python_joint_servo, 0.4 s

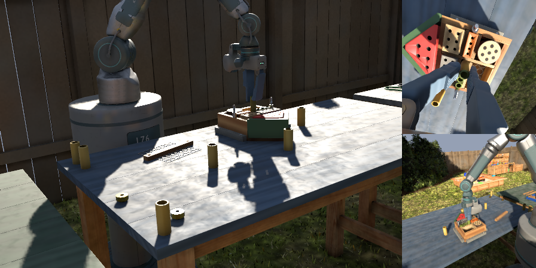R joints -36 26 115 -1 38 -42, 422 279 879, 1 -1 -100, -98 21 -1, 19. Torso joints 126. Base. Camera 1367 -916 1191, -68 68 -28, 71 70 -5
arm.servo_j([-0.622, 0.457, 2.016, -0.015, 0.664, -0.726])
arm.gripper.move(0.019)
torso.move(0.126)
base.move(0.000, 0.000, 0.000)

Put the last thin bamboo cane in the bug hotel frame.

arm.servo_j([-0.606, 0.477, 2.004, 0.025, 0.670, -0.774])
arm.gripper.move(0.000)
